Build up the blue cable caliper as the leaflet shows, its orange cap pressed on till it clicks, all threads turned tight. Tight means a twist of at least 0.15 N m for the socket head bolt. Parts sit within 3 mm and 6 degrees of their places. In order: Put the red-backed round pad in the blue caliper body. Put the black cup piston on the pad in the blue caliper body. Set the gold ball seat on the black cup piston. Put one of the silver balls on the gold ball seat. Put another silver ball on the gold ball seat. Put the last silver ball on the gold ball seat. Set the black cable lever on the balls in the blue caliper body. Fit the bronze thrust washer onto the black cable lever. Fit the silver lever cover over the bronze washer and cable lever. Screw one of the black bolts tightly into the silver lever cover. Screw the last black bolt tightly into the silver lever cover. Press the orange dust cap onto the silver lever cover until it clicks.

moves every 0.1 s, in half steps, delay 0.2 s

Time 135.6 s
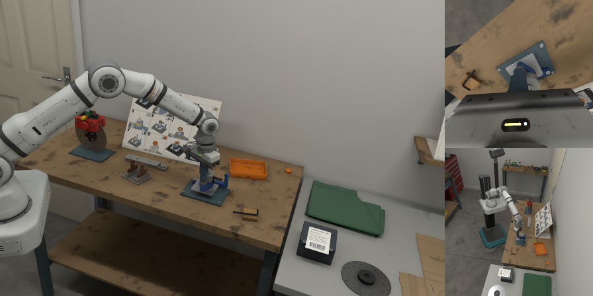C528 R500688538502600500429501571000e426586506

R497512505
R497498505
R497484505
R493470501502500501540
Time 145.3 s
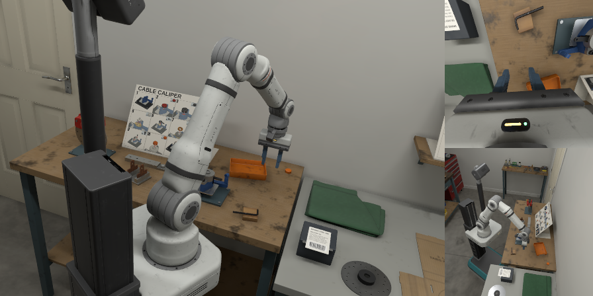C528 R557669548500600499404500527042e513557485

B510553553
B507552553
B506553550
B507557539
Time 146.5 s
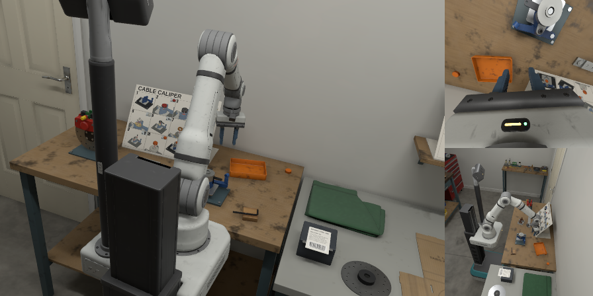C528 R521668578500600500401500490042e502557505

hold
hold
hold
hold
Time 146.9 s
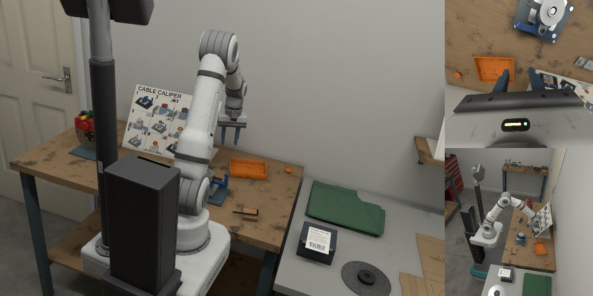C528 R524668577500600500400500492042e503557504

hold
hold
R512508504 B500500500
R523518507
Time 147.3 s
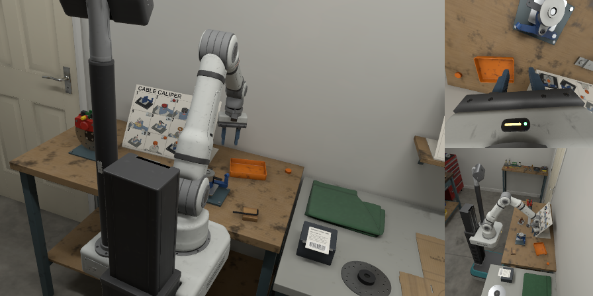C528 R523668578500600500400500492042e503557504

R541534516500502500500
R549542518
R561548522501504498500
R579558531500504500500
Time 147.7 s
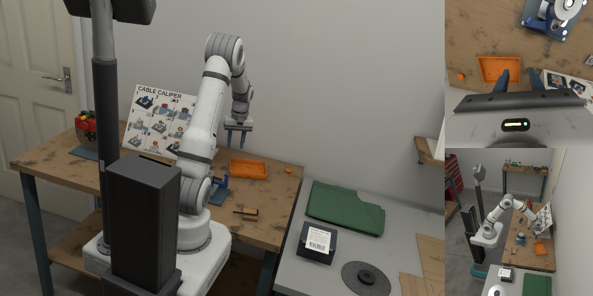C528 R532674580500600500400500494042e508561510

R594552536500506500500
R598536536500506500500
R603520536501508498500
R606512538501508498500
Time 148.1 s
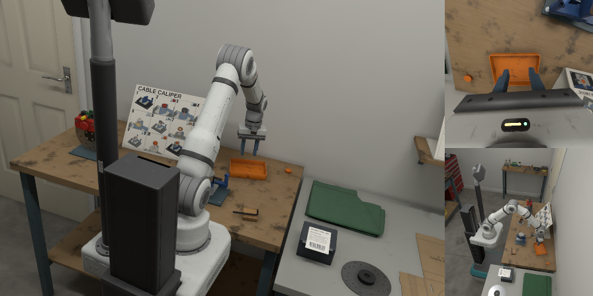C528 R551685587499600500400499497042e519572520

R607510536501506498500
R605516536500506500500
R601532536500508500500
R596546533501506498500
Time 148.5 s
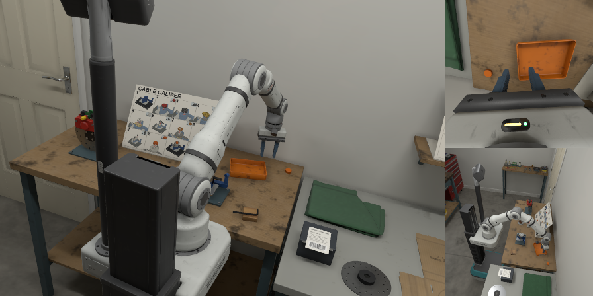C528 R573688595500600499400500503042e531584526

R582548528501504498500
R565544522503504499500
R547538517
R532534512
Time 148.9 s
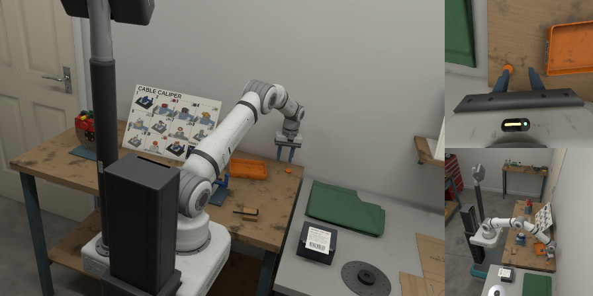C528 R591697601500600500400500506042e542602532

R517526506
R506518501
R502508501
hold
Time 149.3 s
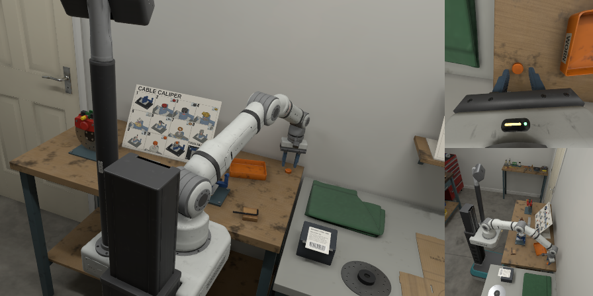C528 R595703603500600500400500507042e545609534

hold
hold
R502510501
R503520504
R503526504
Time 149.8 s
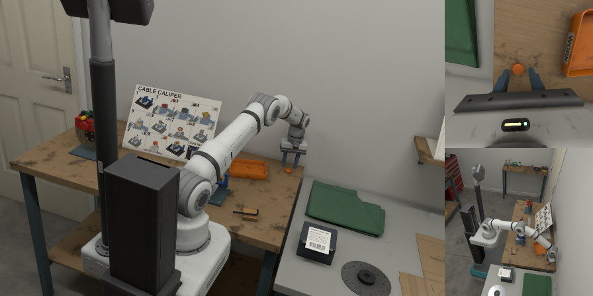C528 R596704603500600501400500507042e545610534

R501522503
R500516500
R500510500
R500504500
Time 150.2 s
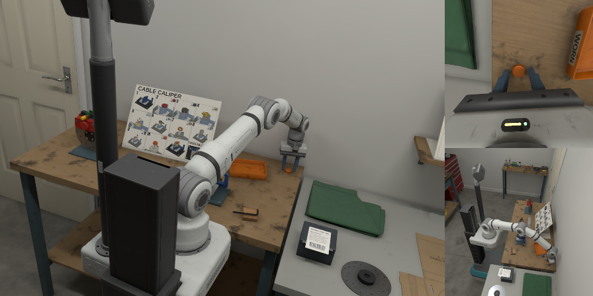C528 R596709604500600500400500507042e546614535

hold
hold
R501500498500500500460
R501500498498500499460
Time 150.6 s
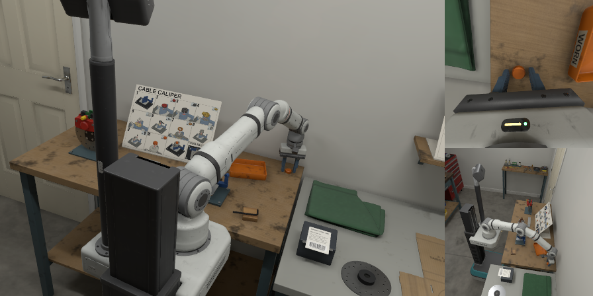C528 R596710604500600500400500507042e546614535

R500500500500500500460
hold
hold
hold
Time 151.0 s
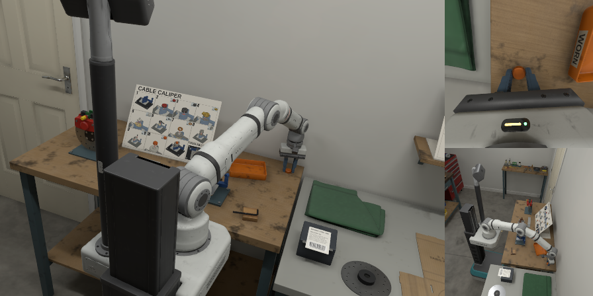C528 R596710604500600500400500507028e546614535

R498492499
R494478495
R481462488
R464450477
R447438468
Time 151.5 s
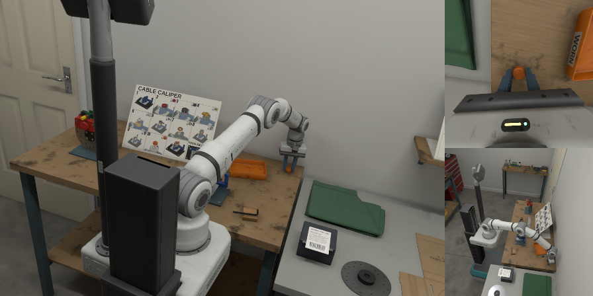C528 R594706602500600501400500507028e545609534

R431424458
R421418453497500501500
R415418450
R413428447
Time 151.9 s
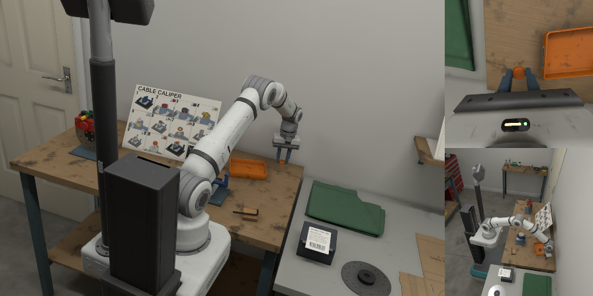C528 R581691594500600501400500507028e535588527

R406444443
R398464439
R395482438499502502500
R393494437
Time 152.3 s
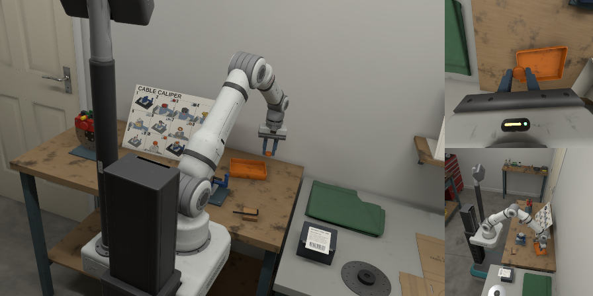C528 R561679583500600500400500507028e522570515

R393498437
R391498436
R391496436
R391494436
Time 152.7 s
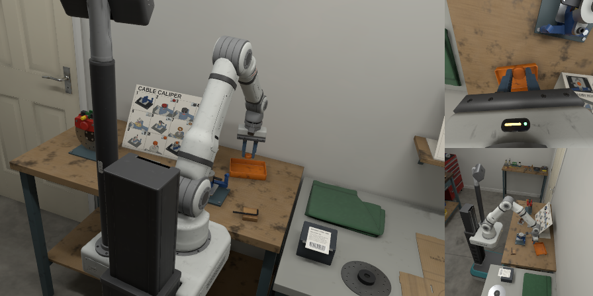C528 R538678569500600500400500508028e510559505

R393494437
R400494440
R413494447
R431502458
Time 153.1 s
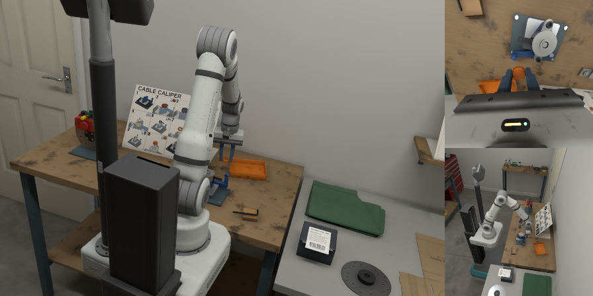C528 R516677555500600500400500508028e499552493

R449512472
R470518485
R488520494500500500500
R496514498
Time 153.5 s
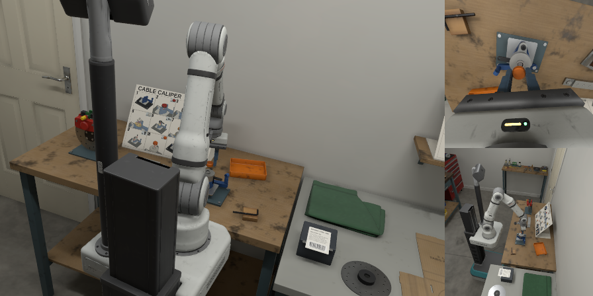C528 R504679549500600500400500508028e495550489

R500506500
hold
hold
R503502499
R504506497
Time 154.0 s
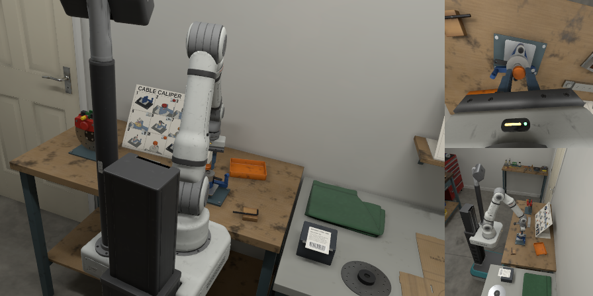C528 R504681548500600500400500507028e495551491

R502508496
R502508496
R501508498
R501508498
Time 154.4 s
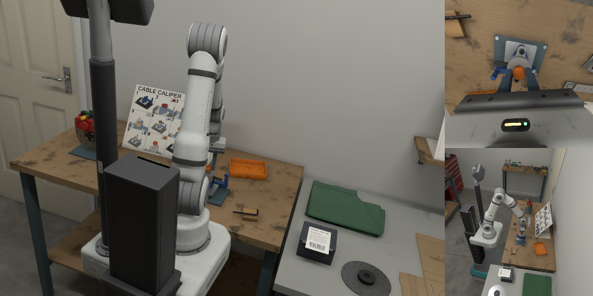C528 R504683548500600500400500507028e495551492

R500508500
R500506500
R500506500
R500508500
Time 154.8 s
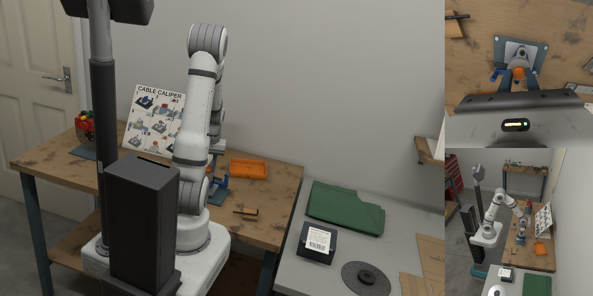C528 R504684548500600500400500507028e495551493

R500510500
R500510500
R500508500
R500512500
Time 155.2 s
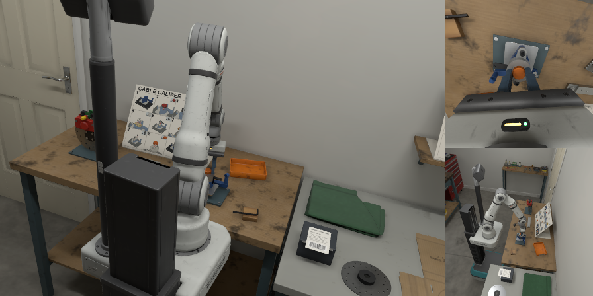C528 R504686548500600500400500507028e496552494

R500514500
R500516500
hold
hold
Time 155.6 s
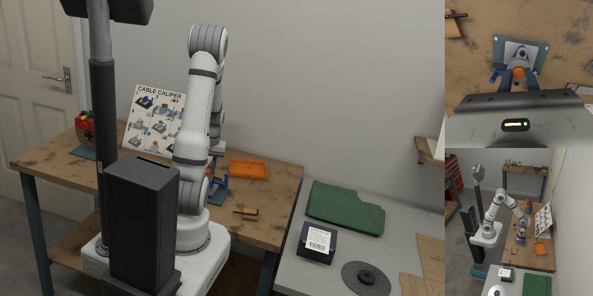C528 R504686548500600500400500507029e496552495

hold
R501506498
R501502498500500500510
R501500498500500500508
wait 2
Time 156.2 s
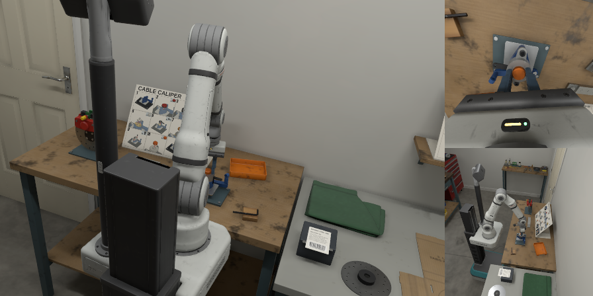C528 R504686548500600501400500507028e496552494

R500496500
R498484499
R498472499
R500476500
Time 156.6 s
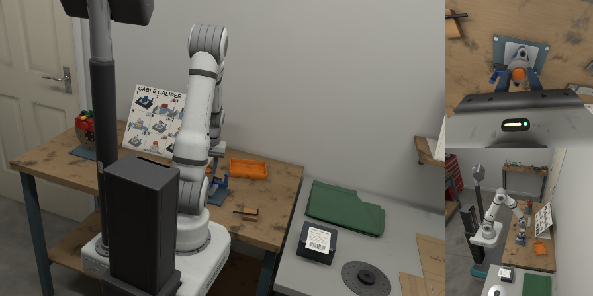C528 R504686548500600500400500507036e496552493

R500488500
hold
hold
R500500500500500500476
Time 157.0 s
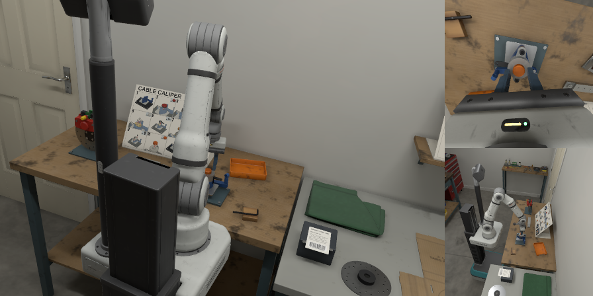C528 R504682548500600500400500507036e495551490

hold
hold
hold
hold
hold
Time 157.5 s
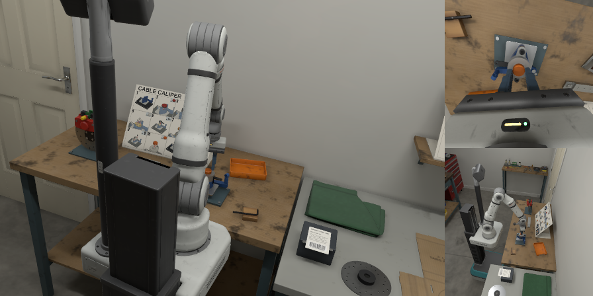C528 R504682548500600500400500507018e495551491

hold
R500504500
R500510500
R500514500
R500514500
